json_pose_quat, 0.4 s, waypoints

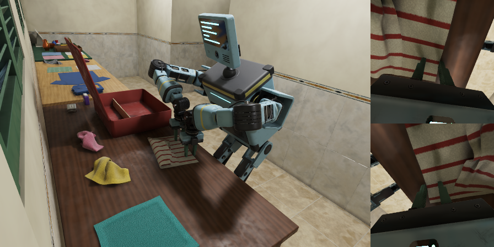R 378 -69 13, 0 -1 -100, 98 -18 0, 29. L 408 90 14, 1 1 -100, -98 20 -1, 32. Base. Camera 956 843 654, -50 -74 -45, -85 53 6
{"right": {"position": [0.378, -0.069, 0.013], "rotation": [0.003, 0.770, 0.638, -0.002], "gripper": 0.029}, "left": {"position": [0.408, 0.090, 0.014], "rotation": [0.007, -0.633, 0.774, 0.000], "gripper": 0.032}, "base": [0.000, 0.000, 0.000]}

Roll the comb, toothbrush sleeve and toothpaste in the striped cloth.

{"right": {"position": [0.384, -0.070, 0.012], "rotation": [0.000, 0.768, 0.641, 0.003], "gripper": 0.023}, "left": {"position": [0.413, 0.090, 0.012], "rotation": [0.008, -0.633, 0.774, -0.001], "gripper": 0.026}, "base": [0.000, 0.001, -0.001]}
